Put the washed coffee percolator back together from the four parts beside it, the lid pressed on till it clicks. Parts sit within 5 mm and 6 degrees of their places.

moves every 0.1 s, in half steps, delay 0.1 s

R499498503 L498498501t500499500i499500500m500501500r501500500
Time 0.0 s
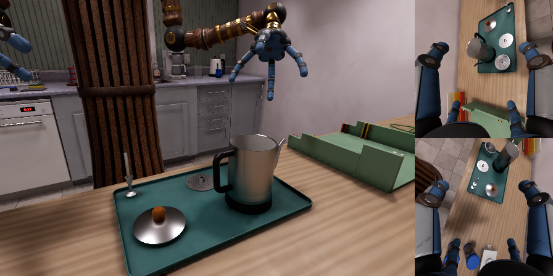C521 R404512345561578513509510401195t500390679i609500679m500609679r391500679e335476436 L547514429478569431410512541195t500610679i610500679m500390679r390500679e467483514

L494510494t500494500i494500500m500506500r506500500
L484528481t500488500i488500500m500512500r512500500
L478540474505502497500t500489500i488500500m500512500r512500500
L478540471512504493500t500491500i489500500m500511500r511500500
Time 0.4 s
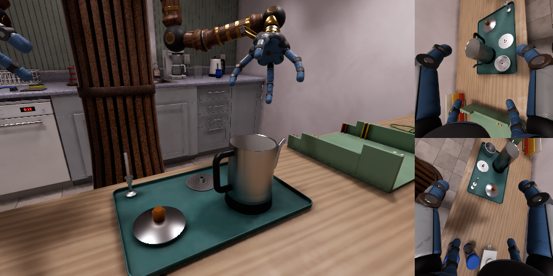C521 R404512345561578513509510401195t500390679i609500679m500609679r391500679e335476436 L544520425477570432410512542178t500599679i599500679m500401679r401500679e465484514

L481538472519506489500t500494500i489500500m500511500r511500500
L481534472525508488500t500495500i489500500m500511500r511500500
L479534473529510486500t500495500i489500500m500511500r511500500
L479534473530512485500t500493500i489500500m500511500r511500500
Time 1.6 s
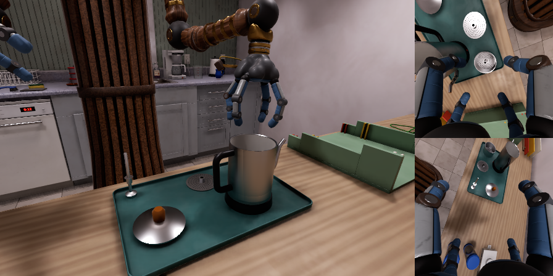C521 R404512345561578513509510401195t500390679i609500679m500609679r391500679e335476436 L533546407496600492425502567114t500569679i565500679m500435679r435500679e473481497

L486520485517506490500t500489498i481500496m500519496r519500496
L494508494t500496500i501500500m500499500r499500500
L498500501t500491499i493500499m500507499r507500499
L499496503500500500500t500502501i510500502m500490502r490500502
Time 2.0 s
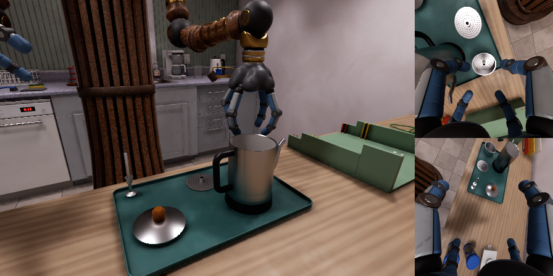C521 R404512345561578513509510401195t500390679i609500679m500609679r391500679e335476436 L532549405500600500427500569100t500562678i558500678m500442678r442500678e474480493

L499498503i506500501m500494501r494500501
Lt500503501
R498500501
R498508501e499506494 L501508502e504508495
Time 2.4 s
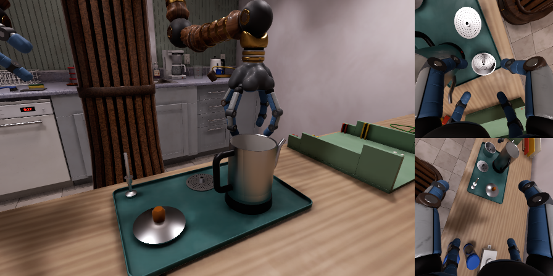C521 R404512345561578513509510401195t500390679i609500679m500609679r391500679e335476436 L532549405500600500427500569107t500564679i563500679m500437679r437500679e475480493

R499522503e499522494 L499522503e504524495
R499538503e500536496 L499538503e502536496
R499548503e500540496 L499546503e502540496
R499550503e500540496 L499550503e504540495
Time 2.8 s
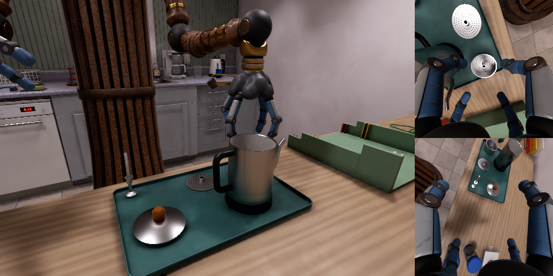C521 R404520345561578513509510401195t500390679i609500679m500609679r391500679e335483436 L532557405500600500427500569107t500564679i563500679m500437679r437500679e475487493

R499542503e500540496 L499544503e504540495
R498530501e500538493 L499530503e504540495
Re499524491 L498512501e501526495
R499500503
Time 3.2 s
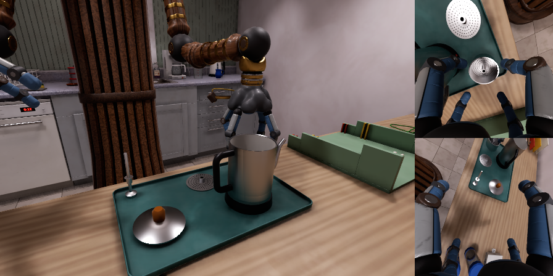C521 R404527345561578513509510401195t500390679i609500679m500609679r391500679e335491436 L531564405500600500427500569107t500564679i563500679m500437679r437500679e475495493

hold
hold
hold
L501520502
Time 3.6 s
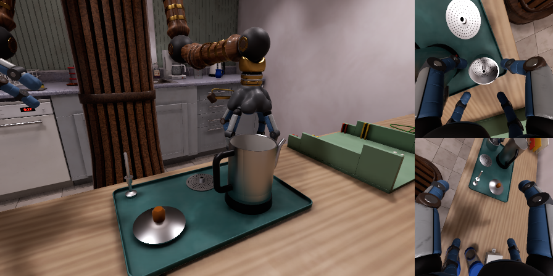C521 R404527345561578513509510401195t500390679i609500679m500609679r391500679e335491436 L531564405500600500427500569107t500564679i563500679m500437679r437500679e475495493

L503540501
L501552502
L499552503
L499544503
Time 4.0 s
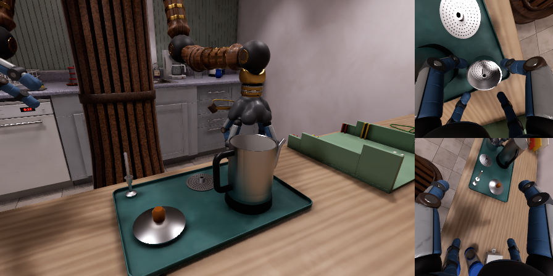C521 R404527345561578513509510401195t500390679i609500679m500609679r391500679e335491436 L532573405500600501427499569107t500563679i563500679m500437679r437500679e475494492

L499530503
L499514503
hold
L498498501
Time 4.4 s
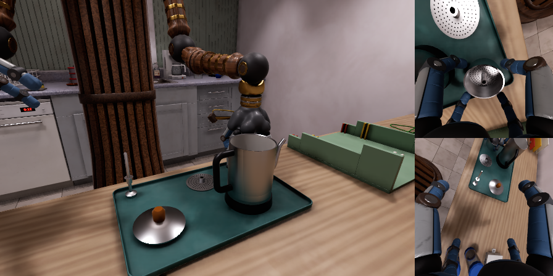C521 R404527345561578513509510401195t500390679i609500679m500609679r391500679e335491436 L532578405500600500427500569107t500563679i563500679m500437679r437500679e475494492

hold
hold
hold
L499498503
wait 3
Lt500495500i495500500m500505500r505500500
hold
Lt500495500i495500500m500505500r505500500
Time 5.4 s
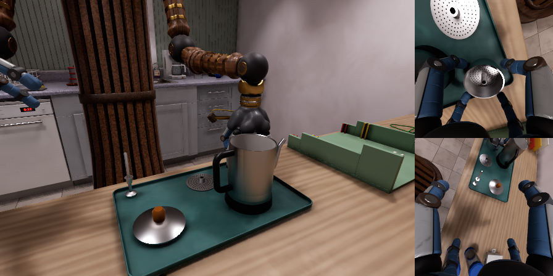C521 R404527345561578513509510401195t500390679i609500679m500609679r391500679e335491436 L532578405500600500427500569103t500561679i562500679m500438679r438500679e475494492

Lt500495500i495500500m500505500r505500500
Lt500495500i495500500m500505500r505500500
Lt500495500i495500500m500505500r505500500
Lt500494500i495500500m500505500r505500500
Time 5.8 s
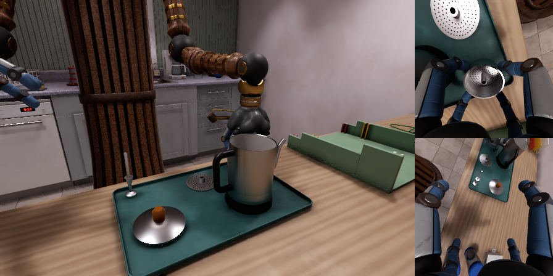C521 R404527345561578513509510401195t500390679i609500679m500609679r391500679e335491436 L532578405500600500427500569091t500555679i556500679m500444679r444500679e475494492

Lt500499500i499500500m500501500r505500500
Lt500497499i496500499m500504499r504500499
Lt500492498i489500497m500512497r511500497
Lt500487496i481500495m500519495r517500495
Lt500487496i480500494m500520494r518500494
L500484504t500487496r518500495
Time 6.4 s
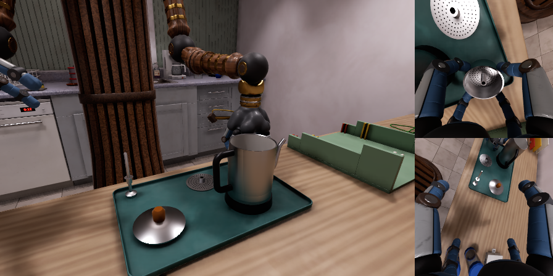C521 R404527345561578513509510401195t500390679i609500679m500609679r391500679e335491436 L532578405500600500427500569086t500552679i553500679m500447679r447500679e475494492

L500462507500502500500
L499438514500504500500i482501495
L496418525
L478416522500502500500
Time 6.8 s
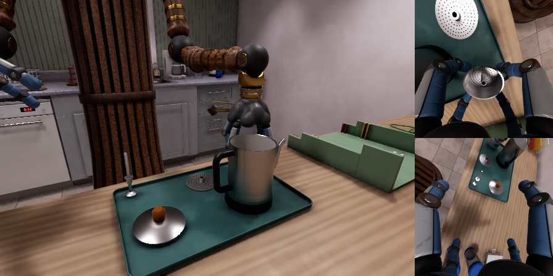C521 R404527345561578513509510401195t500390679i609500679m500609679r391500679e335491436 L532569407500600500429500570086t500552679i553500679m500447679r448500679e473495495

L445432502500504500500
L419448480
L407458468503504501500
L408464461503504501500
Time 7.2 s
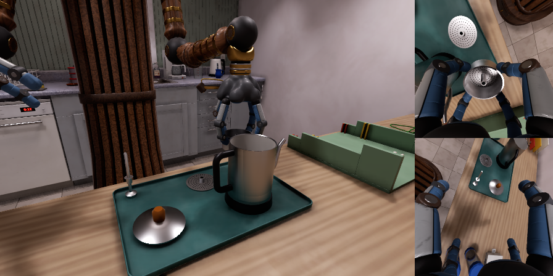C521 R404527345561578513509510401195t500390679i609500679m500609679r391500679e335491436 L519555406501600499430501572086t500552679i553500679m500447679r448500679e469496498

L409468458501504502500
L409472458499504503500
L409472458498504501500
L410472460500504500500
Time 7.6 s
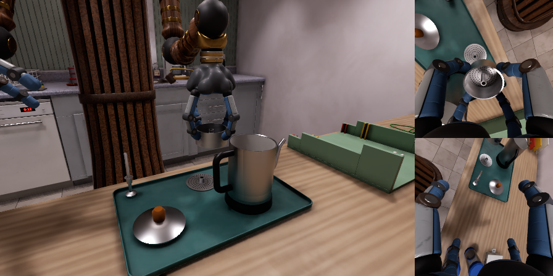C521 R404527345561578513509510401195t500390679i609500679m500609679r391500679e335491436 L499548396500600500432500574086t500552679i553500679m500447679r448500679e467496494

L410472460501504502500
L409472458499504503500m501518495r518499495
L410472460498504501500
L410474460500504500500
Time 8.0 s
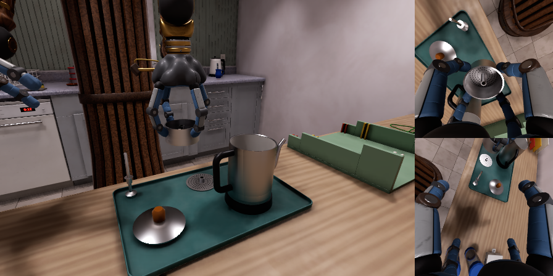C521 R404527345561578513509510401195t500390679i609500679m500609679r391500679e335491436 L479543387501600500434500575086t500552679i553500679m500447679r448500679e465494487

L410476460501504502500
L410484460499504503500
L412498461498504501500
L428512468498504501500
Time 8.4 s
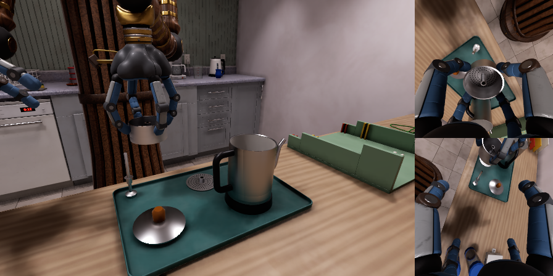C521 R404527345561578513509510401195t500390679i609500679m500609679r391500679e335491436 L459539378501600501436500577086t500552679i553500679m500447679r448500679e463492478

L455526482
L481528495
hold
L504502502
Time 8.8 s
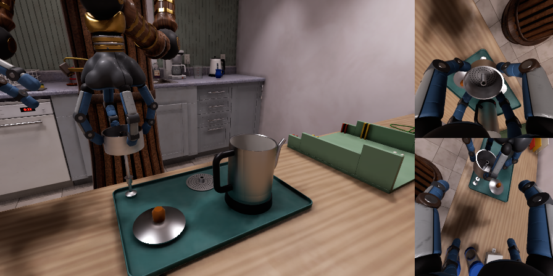C521 R404527345561578513509510401195t500390679i609500679m500609679r391500679e335491436 L450544374501600501438500578086t500552679i553500679m500447679r448500679e462491476

L504498502
hold
hold
hold
hold
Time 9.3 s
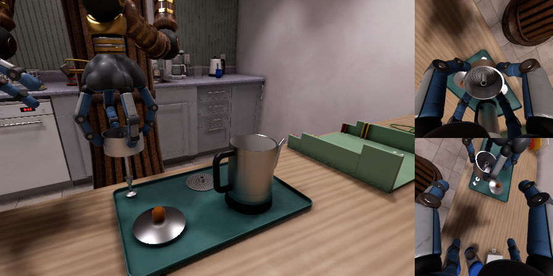C521 R404527345561578513509510401195t500390679i609500679m500609679r391500679e335491436 L450544373500600500438500578086t500552679i553500679m500447679r448500679e462491476

hold
L502500503
L500504504
L500508504
L500508504
L500508504
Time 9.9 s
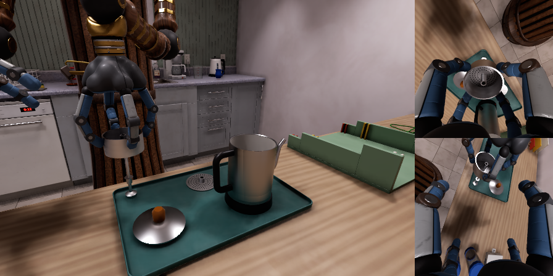C521 R404527345561578513509510401195t500390679i609500679m500609679r391500679e335491436 L450545374500600500438500578086t500552679i553500679m500447679r448500679e462491477

L500508504
L501508502
L501508502
hold
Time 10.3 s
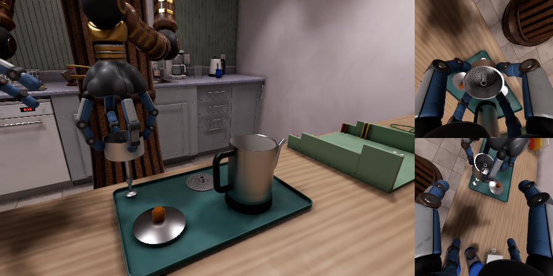C521 R404527345561578513509510401195t500390679i609500679m500609679r391500679e335491436 L450547374500600500438500578086t500552679i553500679m500447679r448500679e461491477

hold
L502498503
hold
hold
L501514502
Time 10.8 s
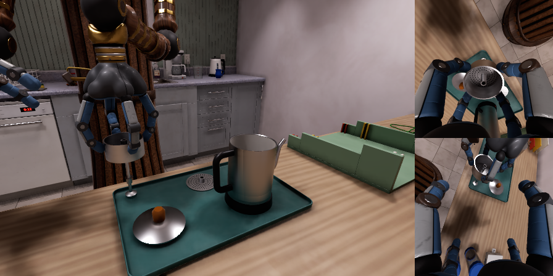C521 R404527345561578513509510401195t500390679i609500679m500609679r391500679e335491436 L450548374500600500438500578086t500552679i553500679m500447679r448500679e461491477

L501530502
L500538504
L500538504
L501538502
